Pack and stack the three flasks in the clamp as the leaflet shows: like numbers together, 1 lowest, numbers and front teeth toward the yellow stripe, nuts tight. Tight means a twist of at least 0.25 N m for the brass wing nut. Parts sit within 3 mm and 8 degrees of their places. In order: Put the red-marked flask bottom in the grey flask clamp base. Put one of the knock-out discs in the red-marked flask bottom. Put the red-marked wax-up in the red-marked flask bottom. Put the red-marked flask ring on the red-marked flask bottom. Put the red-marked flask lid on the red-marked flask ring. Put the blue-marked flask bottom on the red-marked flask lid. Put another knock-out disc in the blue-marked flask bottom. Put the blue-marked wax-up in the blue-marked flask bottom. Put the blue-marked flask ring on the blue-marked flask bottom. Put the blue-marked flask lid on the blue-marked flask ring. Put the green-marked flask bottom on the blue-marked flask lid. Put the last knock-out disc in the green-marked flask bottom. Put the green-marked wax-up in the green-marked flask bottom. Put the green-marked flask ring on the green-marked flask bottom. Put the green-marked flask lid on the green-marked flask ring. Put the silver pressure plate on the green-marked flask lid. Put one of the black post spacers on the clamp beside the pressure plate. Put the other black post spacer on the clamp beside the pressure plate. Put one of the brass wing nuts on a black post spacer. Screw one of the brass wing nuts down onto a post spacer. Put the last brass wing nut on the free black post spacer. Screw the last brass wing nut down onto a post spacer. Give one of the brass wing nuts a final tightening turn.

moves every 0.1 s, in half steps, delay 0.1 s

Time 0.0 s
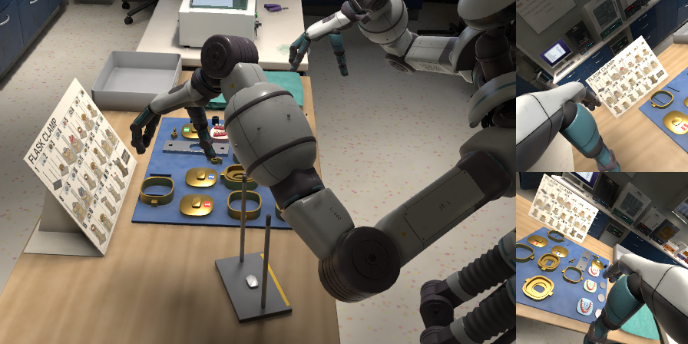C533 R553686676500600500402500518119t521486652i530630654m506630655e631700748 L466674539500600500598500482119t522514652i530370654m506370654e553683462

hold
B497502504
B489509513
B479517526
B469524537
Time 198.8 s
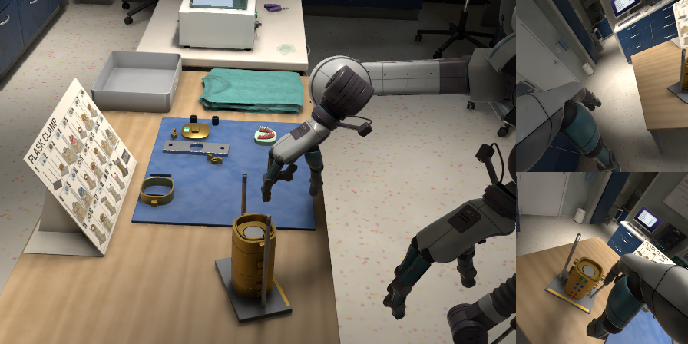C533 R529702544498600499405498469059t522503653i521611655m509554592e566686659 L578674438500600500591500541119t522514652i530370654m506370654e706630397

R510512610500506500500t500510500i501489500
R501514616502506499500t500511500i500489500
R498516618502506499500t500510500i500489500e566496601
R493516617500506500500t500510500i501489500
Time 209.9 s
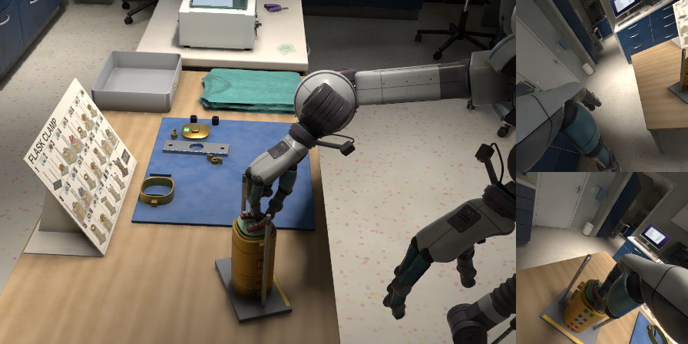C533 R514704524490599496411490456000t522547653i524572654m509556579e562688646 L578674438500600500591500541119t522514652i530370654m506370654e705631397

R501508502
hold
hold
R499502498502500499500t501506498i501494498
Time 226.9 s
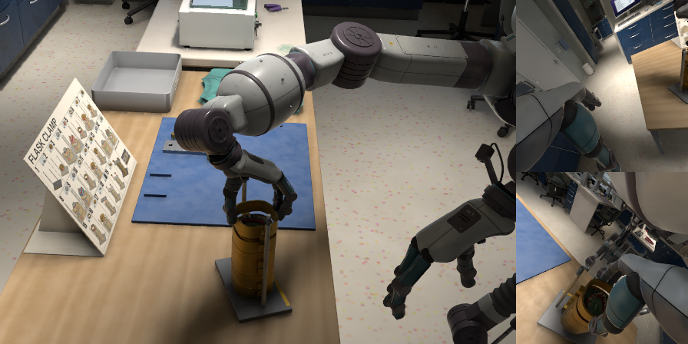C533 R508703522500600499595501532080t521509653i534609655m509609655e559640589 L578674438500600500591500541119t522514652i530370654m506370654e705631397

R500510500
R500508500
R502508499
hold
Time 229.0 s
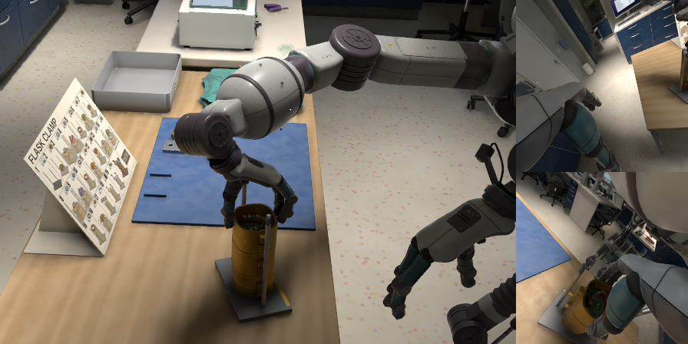C533 R508705523500600499595501532096t521500653i534616655m509616655e558641589 L578674438500600500591500541119t522514652i530370654m506370654e705631397

R502486499t500501500
R501468498e505470490
R499452498502500499500e513452481
R499448498e516444476 Le500500500
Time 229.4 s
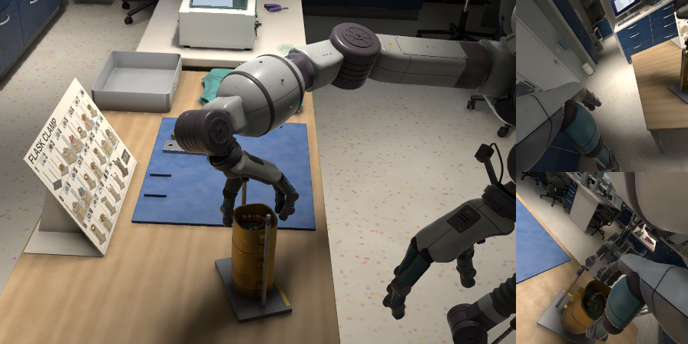C533 R508700522500600499595501532096t521500653i534616655m509617655e560635588 L578674438500600500591500541119t522514652i530370654m506370654e705630397

R500466500e511462482
R500482500
hold
hold
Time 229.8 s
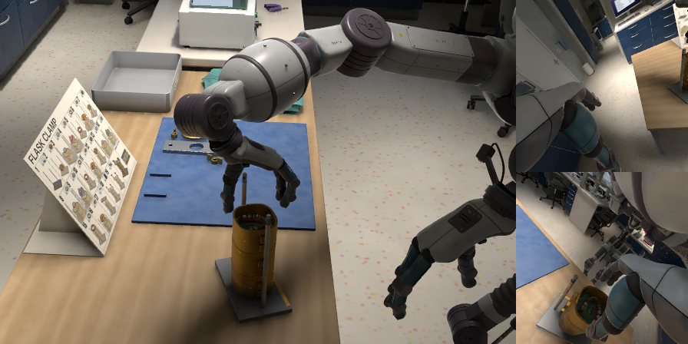C533 R508695522500600500595500532096t521500653i534616655m509617655e561630586 L578674438500600500591500541119t522514652i530370654m506370654e705631397

hold
hold
hold
hold
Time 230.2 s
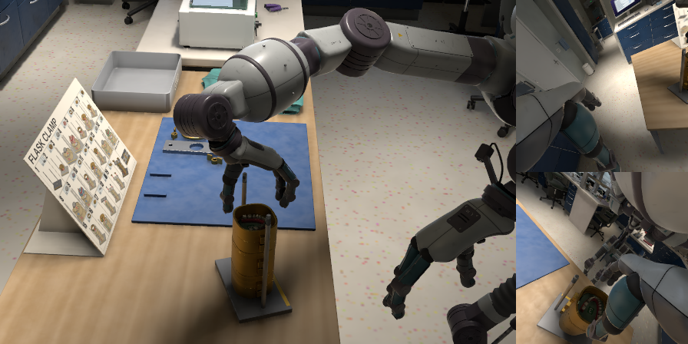C533 R508694523500600500595500532096t521500653i534616655m509617655e561630586 L578674438500600500591500541119t522514652i530370654m506370654e705631397

hold
Rt500499500i499502500m499496499
Rt500495500i495506500m498477492
Rt500490500i492510500m498448470
Rt500488499i490509499m499446450
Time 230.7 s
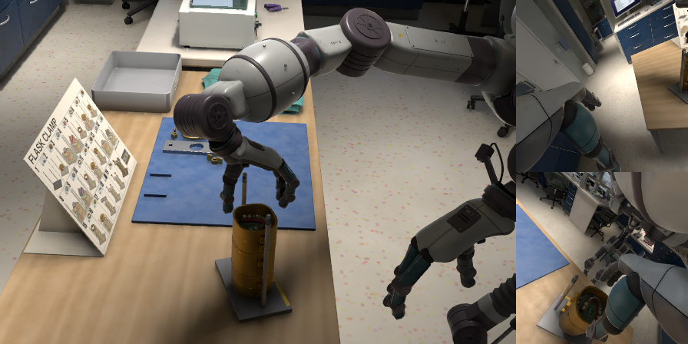C533 R508694523500600500595500532095t521498653i532619655m508610653e561630586 L578674438500600500591500541119t522514652i530370654m506370654e705631397

Ri492507498m501463449
Ri497503499m501487468
Ri498502499m501497487
Rm500499495
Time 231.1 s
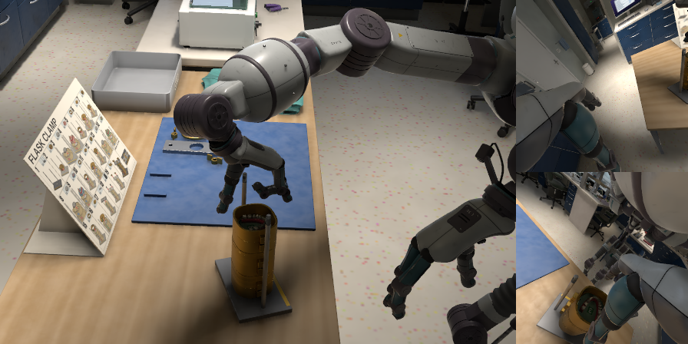C533 R508694523500600500595500532085t521487652i522629653m508555598e561630586 L578674438500600500591500541119t522514652i530370654m506370654e705631397

R500498500i499499500
R498484509500508500500t501504501i500496501
R496464520500520500500t500507501i500493502
R491450534500530500500t500510501i500491501
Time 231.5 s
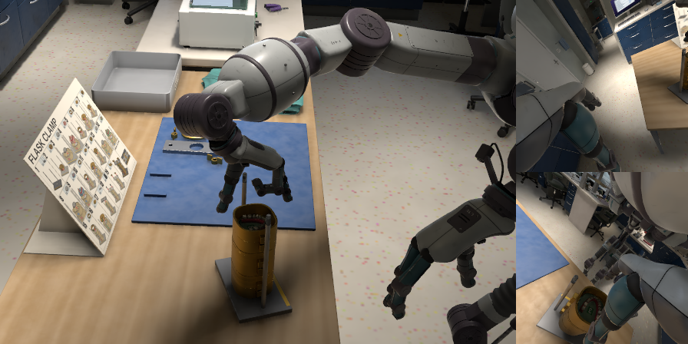C533 R508692523500600500596500528081t521489653i522627653m508554593e561629588 L578674438500600500591500541119t522514652i530370654m506370654e705631397

R490450543499536498500t500510500i500489501e487500562
R488458545499538498500t500511500i500489500e486510571
R488470545499536498500t500511500i500490500e485514569
R489478541499532498500t500511500i500489500
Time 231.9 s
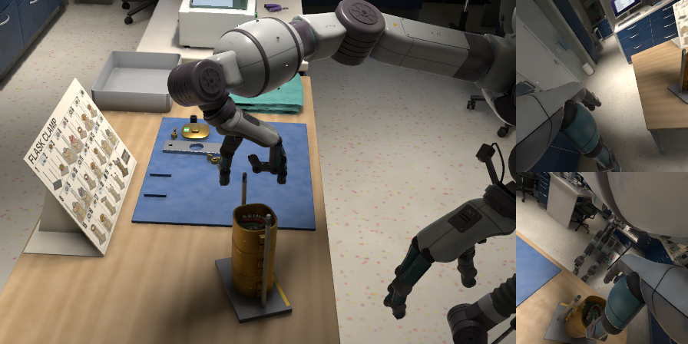C533 R506683532500600500600500503062t521502653i522614655m508554593e559629601 L578674438500600500591500541119t522514652i530370654m506370654e706631397

R489482539499530498500t500510498i500489495
R489482541499530498500t501510491i501489489
R490490545499530498500t502511484i502490484
R488498550499532498500t502510482i502491485
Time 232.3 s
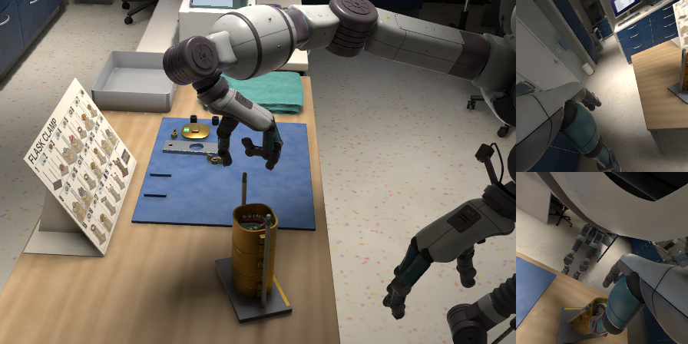C533 R504680539501600501599500484043t522514651i522600650m508554593e558629610 L578674438500600500591500541119t522514652i530370654m506370654e705631397

R486502552498532501500i502491491e503492572
R485508555498532501500t501507494i502491496e505492574
R484510559498534501500i500497499e506498577
R484522565499536498500t500503500i500497500e508510581
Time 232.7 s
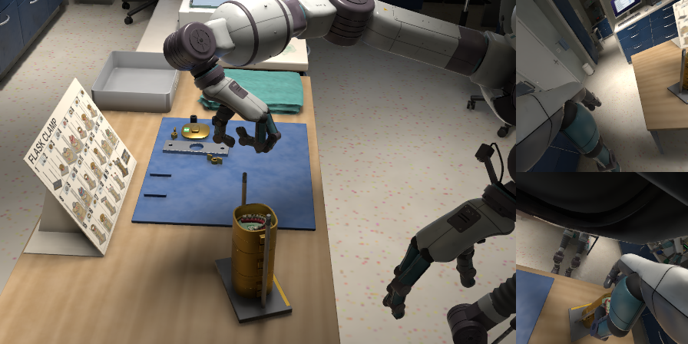C533 R501680550500600500592500460024t524526633i525587635m508554593e559628628 L578674438500600500591500541119t522514652i530370654m506370654e705631397

R482524572499538498500i500498500e511512586
R478526580498542499500t500502500e518510595
R477534584498544499500t500501500i500499500e522522600
R476530587498546501500t501505499i501496499m500500498e522532602
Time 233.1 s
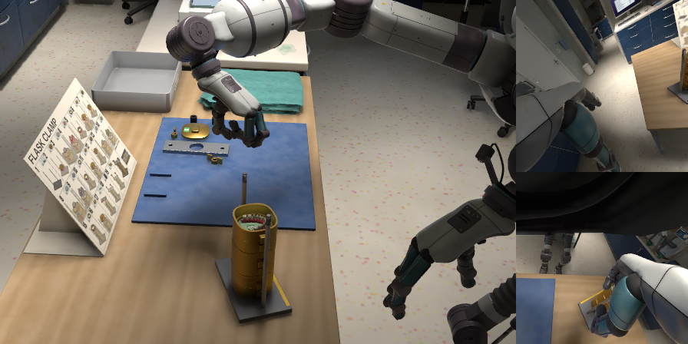C533 R497686565501600500576499435021t524528633i525585635m508554593e562630647 L578674438500600500591500541119t522514652i530370654m506370654e706631397

R478532588500546500500t500502500i500499500m501500500e527532598
R478530588498546501500i500498500e533520595
R478528586498546501500t500501500i500502500m500500501e535514588
R477524584498548501500i500502500e537510583
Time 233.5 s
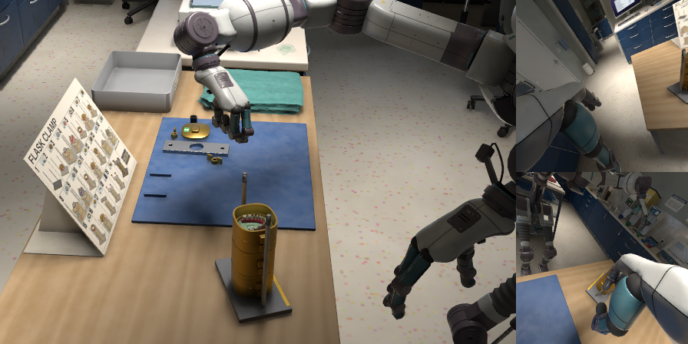C533 R492692583501600499551499414017t524531633i526583635m509554593e568635666 L578674438500600500591500541119t522514652i530370654m506370654e706631397

R479528584500548500500e540508578
R479526584498546501500e539508574
R477526584498546501500e540508570
R478528586498546501500e541508567
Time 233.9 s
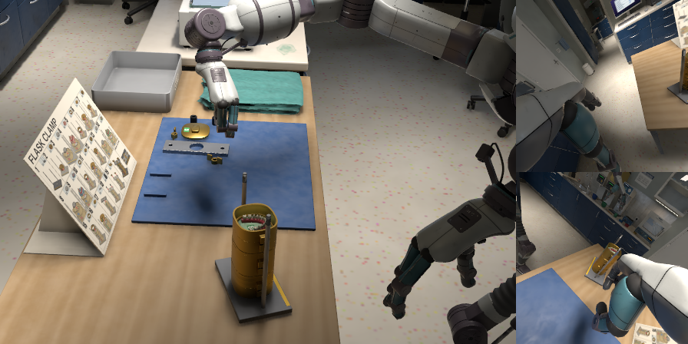C533 R488697598501600499524499403017t524532633i526585635m508554593e573636677 L578674438500600500591500541119t522514652i530370654m506370654e706630397

R478526586501546502500e546504562
R480528585500546500500e546502557
R478528586498548501500e543504554
R478528586499548502500e540506551
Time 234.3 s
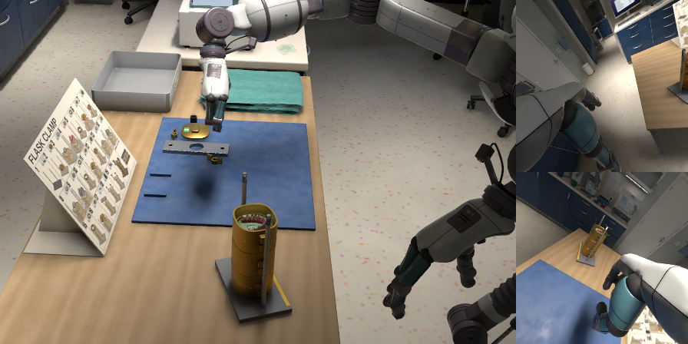C533 R484703615501600498491499400017t524532633i526585635m508554593e582638689 L578674438500600500591500541119t522514652i530370654m506370654e706631397

R478532586501546502500e543504546
R478532586501546502500e537506541
R478530586500546500500e538504537
R478530586501546502500e534496531
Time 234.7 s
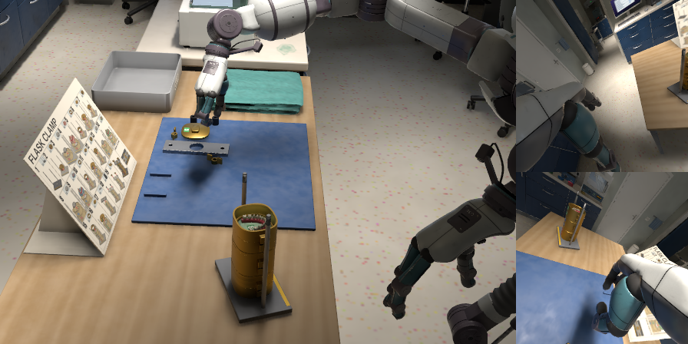C533 R479709633500600498459498409017t524532633i526585635m508554593e590639699 L578674438500600500591500541119t522514652i530370654m506370654e705631397

R480534585501546502500
R479530584501548502500
R478530586501548502500e527494521
R477528584501546502500e524496518
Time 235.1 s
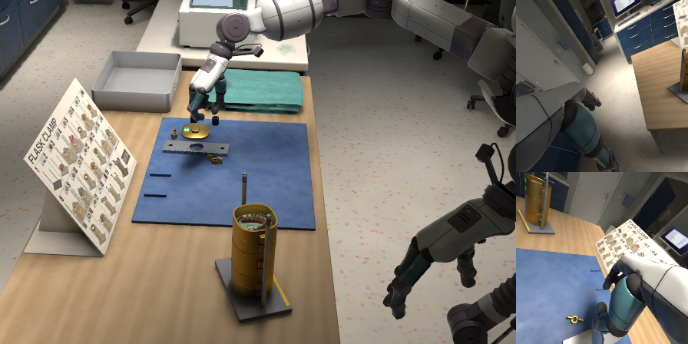C533 R474716653499600498428498431017t524532633i526585635m508554593e597638705 L578674438500600500591500541119t522514652i530370654m506370654e705631397

R477530584501546502500e517506516
R477528584501546502500e515510514
R478528586501548502500e512512513
R478528586502548501500e510518512
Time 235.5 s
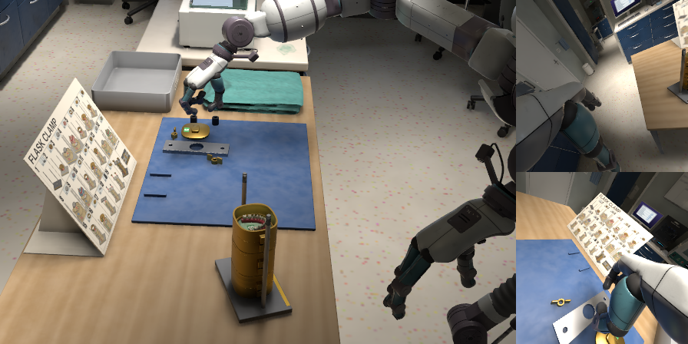C533 R470721668498600498411497454017t524532633i526585635m508554593e600640708 L578674438500600500591500541119t522514652i530370654m506370654e705631397

R479532584502548501500e502518508
R478536580502544501500e499520502 Le500498500
R480544573502540501500e493522498
R486548552502528501500e488520495
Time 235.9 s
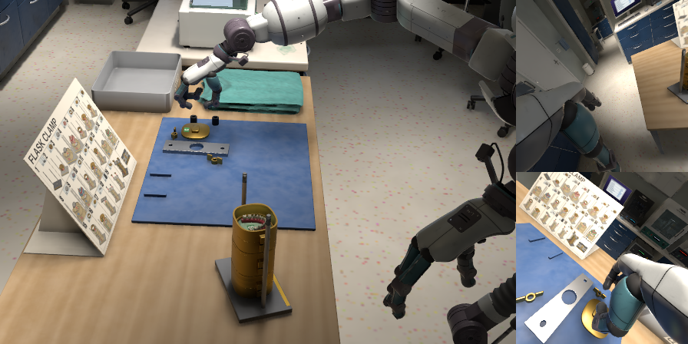C533 R465729687497600499401497488017t524532633i526585635m508554593e600645709 L578674438500600500591500541119t522514652i530370654m506370654e705630397

R492542528502516501500
R495524510
hold
hold
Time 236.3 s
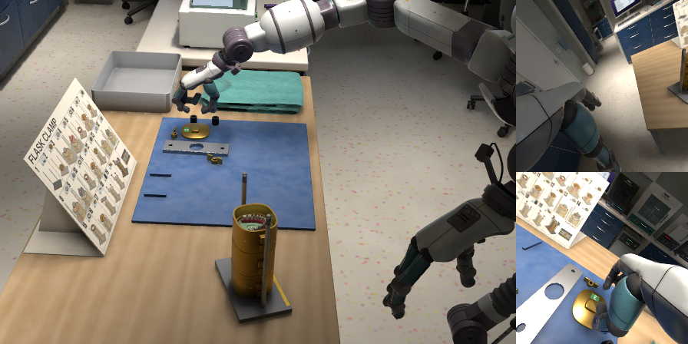C533 R463736692497600500400497499017t524532633i526585635m508554593e599647708 L578674438500600500591500541119t522514652i530370654m506370654e705631397

R501500498500500500500
R500502500
R500516500
R501534498
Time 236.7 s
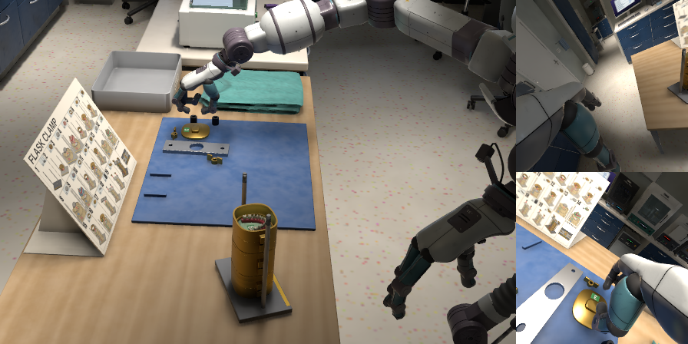C533 R464736692497600500400497499017t524532633i526585635m508554593e599647708 L578674438500600500591500541119t522514652i530370654m506370654e705631397

R501550498
R499552498
R500550500e489518493
R500540500e489512493
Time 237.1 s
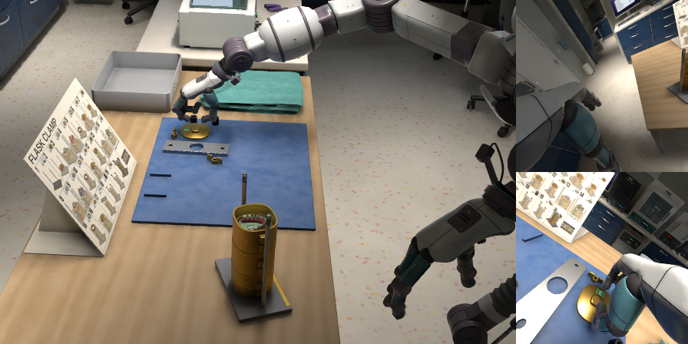C533 R464745692497600500400497499017t524532633i526585635m508554593e597652707 L578674438500600500591500541119t522514652i530370654m506370654e705631397

R501526502e494508495
R500510500e498506499
hold
hold
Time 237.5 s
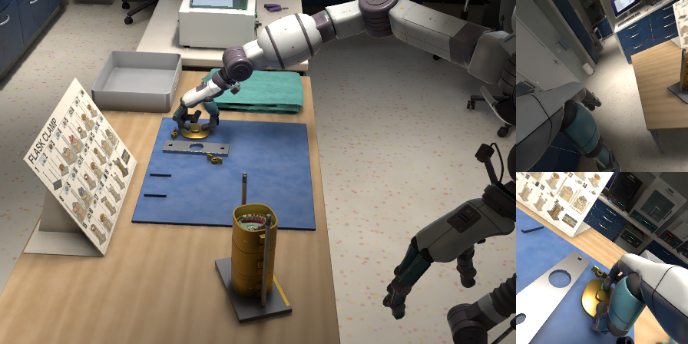C533 R464750692497600500400497499017t524532633i526585635m508554593e596653707 L578674438500600500591500541119t522514652i530370654m506370654e705630397

hold
R500502500
hold
R500504500
hold
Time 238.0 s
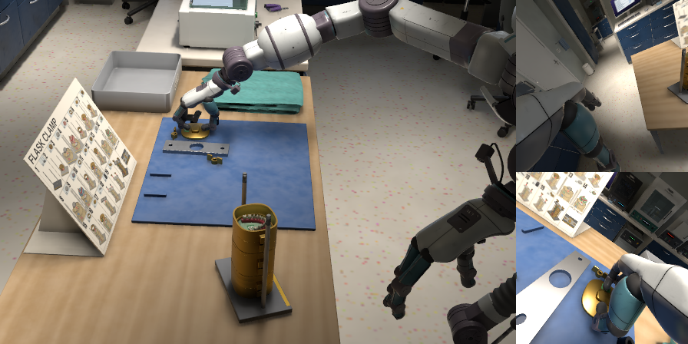C533 R464750692497600500400497499017t524532633i526585635m508554593e596653707 L578674438500600500591500541119t522514652i530370654m506370654e705630397

hold
R500502500
hold
hold
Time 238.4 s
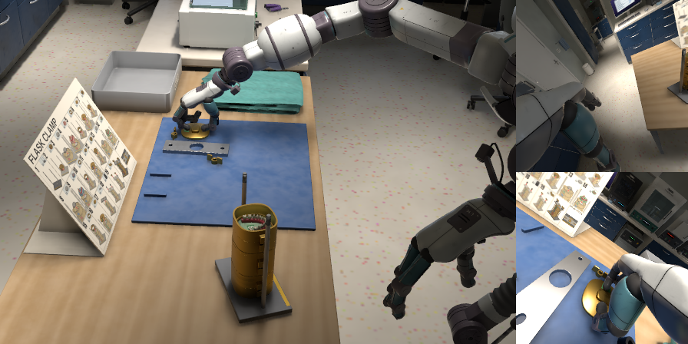C533 R464751692497600500400497499017t524532633i526585635m508554593e596653707 L578674438500600500591500541119t522514652i530370654m506370654e705630397

hold
R500498500t500502500i500498500
R500496500t499505500i500495500
R500494500
Rt500503500i501495500
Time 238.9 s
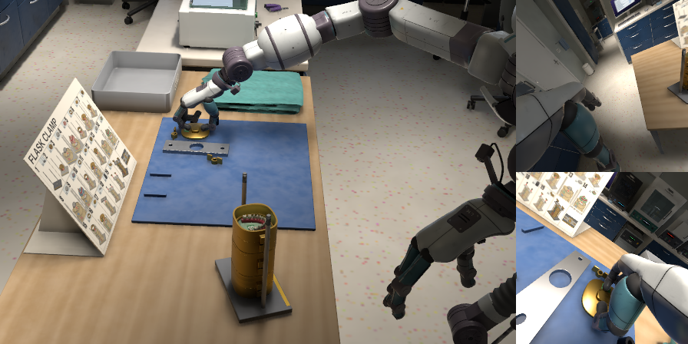C533 R464750692497600500400497499011t524536633i526581635m508554593e596653707 L578674438500600500591500541119t522514652i530370654m506370654e705630397

Ri500495500
Rt500501500
R500500500t500501500i500501500
Rt500503500i500501500
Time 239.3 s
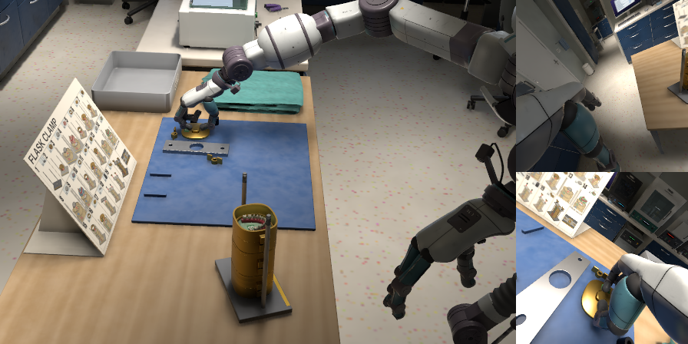C533 R464750692497600500400497499008t524538633i526578635m508554593e596653707 L578674438500600500591500541119t522514652i530370654m506370654e705630397

hold
Rt500504500
hold
Rt500500499i500499500
Rt501504497i501494497m500500498
R500498500t501510495i502488495m500499496
Rt502514494i503485493
R500496500m500500496
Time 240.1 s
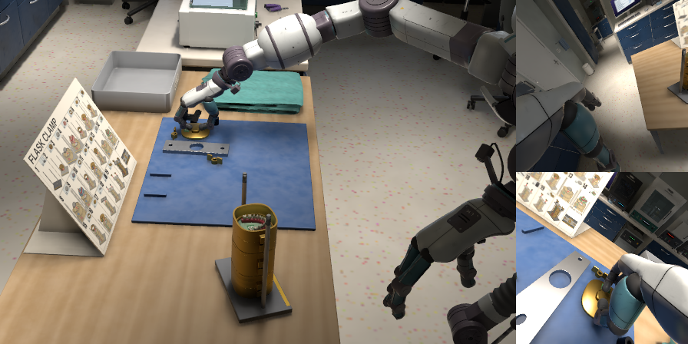C533 R464750692497600500400497499006t524540633i526578635m508554591e596653707 L578674438500600500591500541119t522514652i530370654m506370654e705630397

R500494500t502516493i503484492m500500496
Rm500500496
R500494500m500500496
Rm500500496
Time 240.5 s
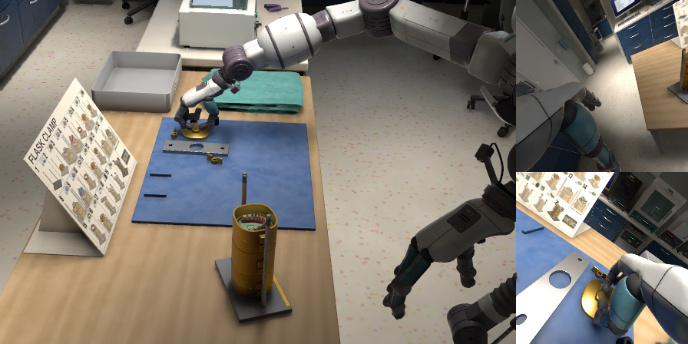C533 R464749692497600500400497499005t524540633i527578636m508554585e597653707 L578674438500600500591500541119t522514652i530370654m506370654e705630397

hold
Rm500500496
R500496500
R500492500
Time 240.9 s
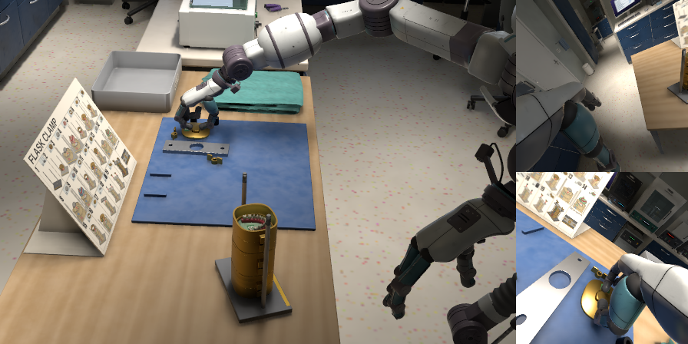C533 R464749692497600500400497499005t524540634i527577636m508554582e597653707 L578674438500600500591500541119t522514652i530370654m506370654e705630397

R500486500500498500500t502517492m500502499
R502472499500496500500
R506462500500492500500
R510458499500486500500
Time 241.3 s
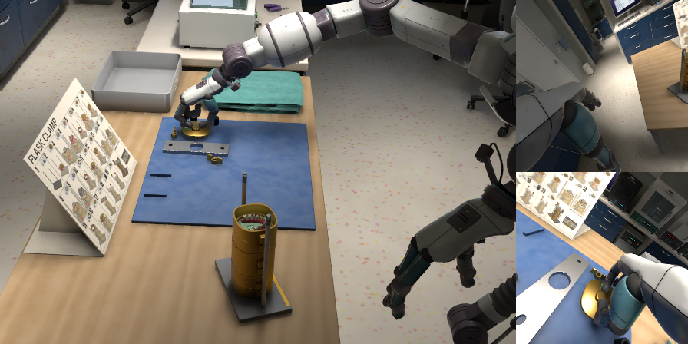C533 R464746692497600500400497497006t524540634i527577636m508556579e598652708 L578674438500600500591500541119t522514652i530370654m506370654e705630397

R515466500500480500500
R518474499500474500500
R523480499500468500500e522510516
R525478499500464500500e519512515
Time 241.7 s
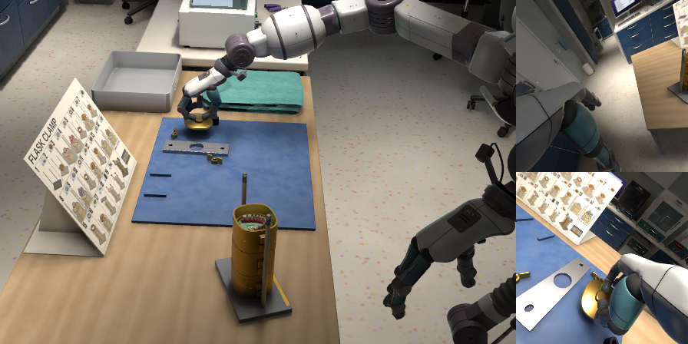C533 R467740692497600500402497482006t524540634i527577636m508556579e602653711 L578674438500600500591500541119t522514652i530370654m506370654e705630397

R527478500498460501500e517518514
R529478500498460499500
R529478500498460499500
R529482498499460498500
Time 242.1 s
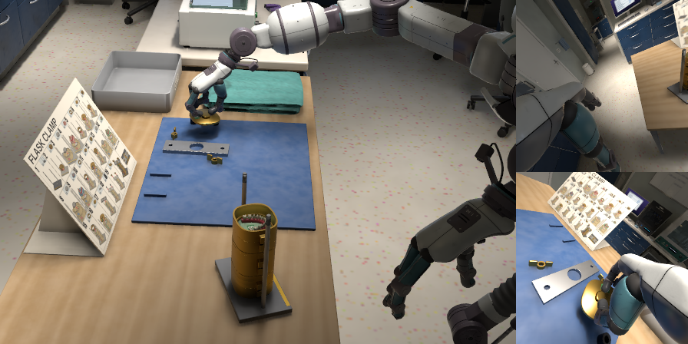C533 R472735692497600499410497456006t524540634i527577636m508556579e606656714 L578674438500600500591500541119t522514652i530370654m506370654e706630397

R527486500500460500500
R527490498500460500500
R529494500499460498500
R529494498499458498500e487508491
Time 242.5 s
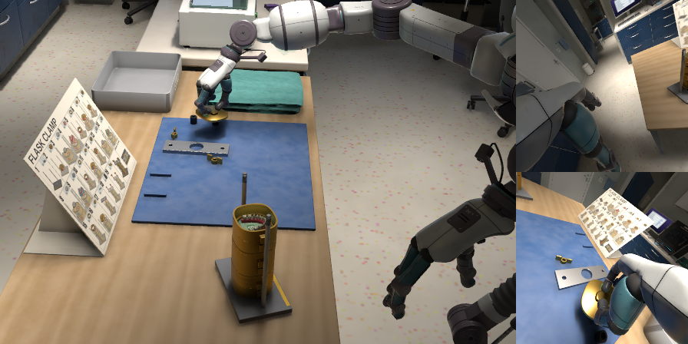C533 R478733692497600498426496432006t524540634i527577636m508556579e606660714 L578674438500600500591500541119t522514652i530370654m506370654e705630397

R527496498499458498500e484504488
R527498498499460498500
R529500498499460498500
R529502498499460498500t504517491i502485493m500500499
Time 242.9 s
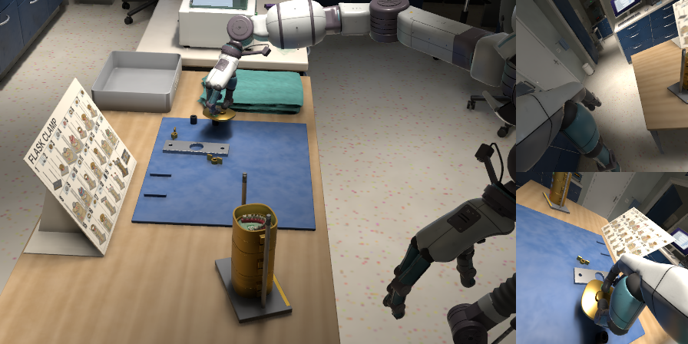C533 R483733692498600497449497414006t523540634i527577636m508556579e604661713 L578674438500600500591500541119t522514652i530370654m506370654e705630397

R529506498499460498500
R527508498499460498500
R527512498501460498500e473504481
R529514498501460498500e478502482
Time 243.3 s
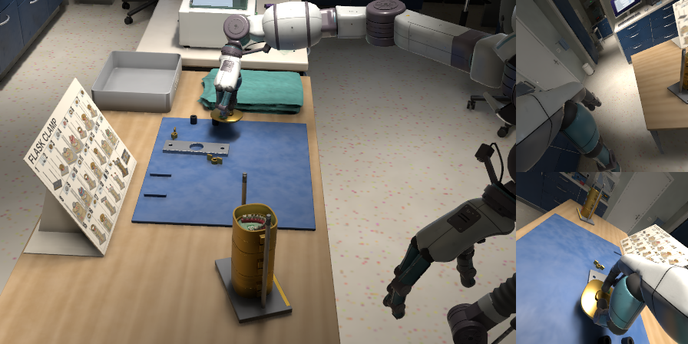C533 R488734691498600496471496404006t525540634i526577636m508556578e601663711 L578674438500600500591500541119t522514652i530370654m506370654e705630397

R529512498502460499500e476504484
R527510500499460498500e477506480
R527512498501462498500
R522516498501468498500
